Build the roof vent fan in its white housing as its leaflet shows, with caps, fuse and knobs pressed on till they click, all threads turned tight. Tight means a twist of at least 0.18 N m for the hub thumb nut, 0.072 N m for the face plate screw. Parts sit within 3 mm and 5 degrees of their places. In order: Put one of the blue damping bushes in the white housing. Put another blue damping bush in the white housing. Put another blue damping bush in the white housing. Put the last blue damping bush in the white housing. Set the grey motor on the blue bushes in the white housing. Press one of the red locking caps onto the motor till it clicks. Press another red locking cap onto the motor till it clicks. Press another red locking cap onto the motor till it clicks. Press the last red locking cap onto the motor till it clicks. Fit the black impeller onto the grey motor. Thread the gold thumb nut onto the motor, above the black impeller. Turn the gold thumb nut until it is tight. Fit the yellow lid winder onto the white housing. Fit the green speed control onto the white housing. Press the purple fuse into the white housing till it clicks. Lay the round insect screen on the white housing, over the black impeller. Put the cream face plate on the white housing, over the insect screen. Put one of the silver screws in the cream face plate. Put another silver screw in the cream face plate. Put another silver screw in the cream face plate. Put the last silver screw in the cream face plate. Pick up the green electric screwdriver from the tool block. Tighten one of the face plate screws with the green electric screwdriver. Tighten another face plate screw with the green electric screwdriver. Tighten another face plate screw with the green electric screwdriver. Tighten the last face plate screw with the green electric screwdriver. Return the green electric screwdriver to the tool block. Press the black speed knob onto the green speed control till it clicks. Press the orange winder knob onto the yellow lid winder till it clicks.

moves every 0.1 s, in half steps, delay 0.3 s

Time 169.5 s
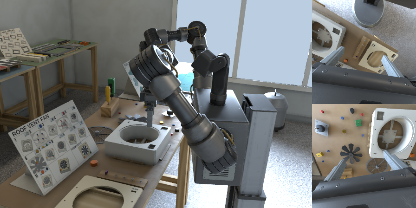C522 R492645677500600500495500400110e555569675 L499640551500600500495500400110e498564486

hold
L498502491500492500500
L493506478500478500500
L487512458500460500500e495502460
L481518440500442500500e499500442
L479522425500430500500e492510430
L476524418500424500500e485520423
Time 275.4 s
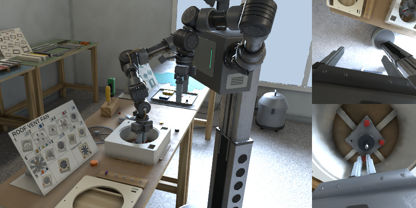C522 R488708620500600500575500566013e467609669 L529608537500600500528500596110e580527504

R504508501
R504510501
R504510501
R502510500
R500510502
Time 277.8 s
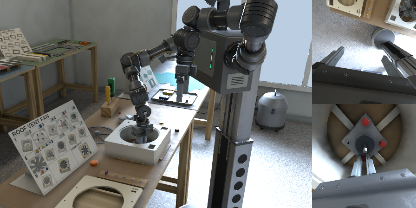C522 R489713620500600500575500566013e469613669 L529608537500600500528500596110e580527504

hold
hold
hold
R500500500
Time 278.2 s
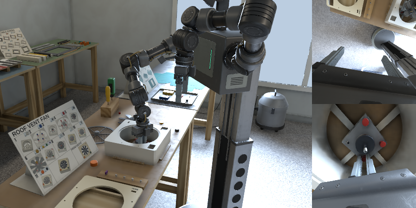C522 R489713620500600500575500566013e469613669 L529608537500600500528500596110e580527504

hold
hold
hold
R500500500500500500511
hold
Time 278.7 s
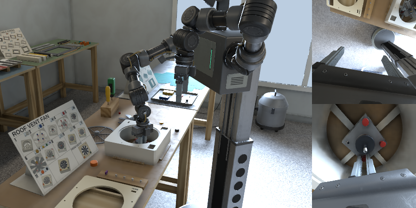C522 R489713620500600500575500566013e469613669 L529608537500600500528500596110e580527504

hold
hold
hold
hold
R500492502
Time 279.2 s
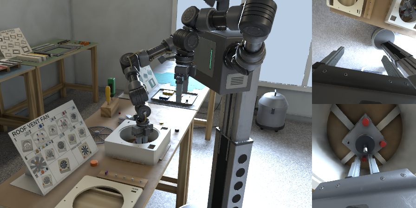C522 R489713620500600500575500566024e469613669 L529608537500600500528500596110e580527504

R500470502500502500500
R495444511500508500506
R489422530498524500500
R479412557496540499500
R470424583495554497500e460444602
R463444604493564494500e465442621
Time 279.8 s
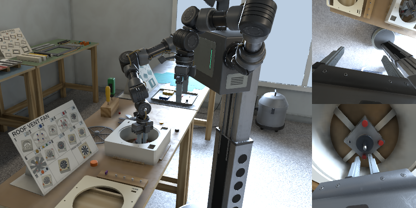C522 R488705622500600500578500563030e465607673 L529608537500600500528500596110e580527504

R460466616491568496500e477458642
R460482620488568497500e493480661
R462498618488564497500e514510670
R460506618488562499500e531518674
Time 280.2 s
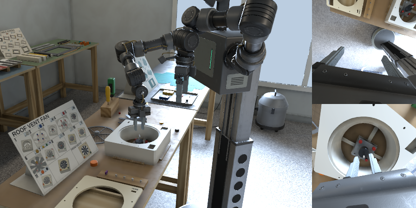C522 R482691639501600495596501528030e458596697 L529608537500600500528500596110e580527504

R457514621487562501500e546510665
R455518621489562504500
R458522619491560504500
R458522619491560504500
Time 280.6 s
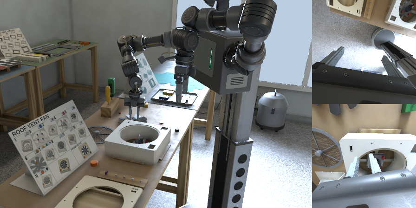C522 R473691664497599486598500481030e464598732 L529608537500600500528500596110e580527504

R456524619492562506500
R458526619494560507500
R457528623495562505500e563488574
R457528623497562505500
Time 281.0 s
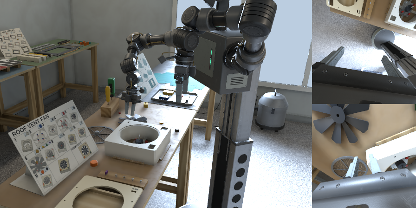C522 R464695689488598483581500441030e478598758 L529608537500600500528500596110e580527504

R455528623497562503500
R457528621499560504500
R460526616499558504500
R466524603500554502500
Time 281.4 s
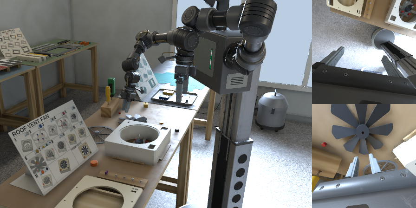C522 R455701714477597488548500412030e490597771 L529608537500600500528500596110e580527504

R474518576500540502500
R485512548501524502500
R493506523502512500500
R499500506
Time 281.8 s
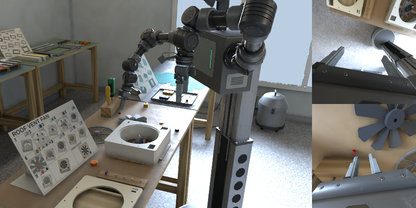C522 R448706736473596497510500401030e495596775 L529608537500600500528500596110e580527504

hold
hold
R500514500
R500530502
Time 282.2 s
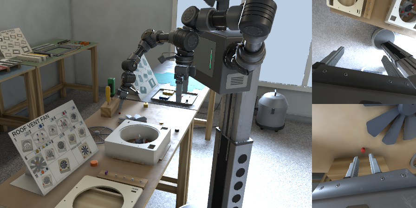C522 R446707741473596500502500400030e495597775 L529608537500600500528500596110e580527504

R500538502e489516487
R498536501e489514487
R498532500e489514487
R502524500
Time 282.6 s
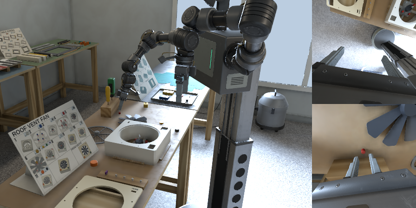C522 R446711741473596500502500400030e493599774 L529608537500600500528500596110e580527504

R502512500500500502500
hold
hold
R500500500500500500470
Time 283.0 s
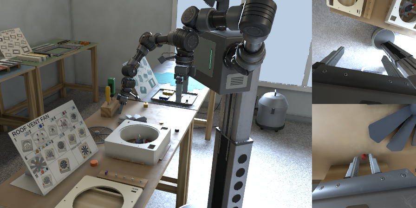C522 R446717741473596500503500400030e492602772 L529608537500600500528500596110e580527504

hold
hold
hold
hold
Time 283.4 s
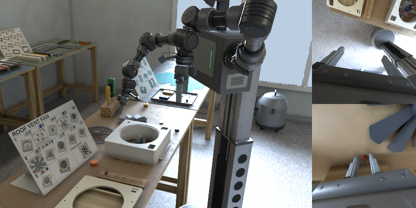C522 R446717741472596499503500400020e492602772 L529608537500600500528500596110e580527504

hold
R501476496500494500500
R502452490500484500500
R506428475500458500500
R512416460500434498500
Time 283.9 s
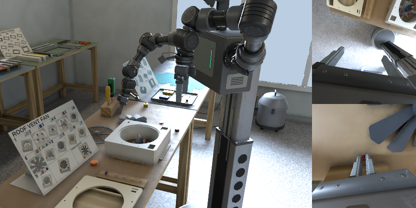C522 R446717741472596499503500400013e492601772 L529608537500600500528500596110e580527504

R515414446500420498500
R519422437500414500500
R523428427498412500500
R525432418499410498500
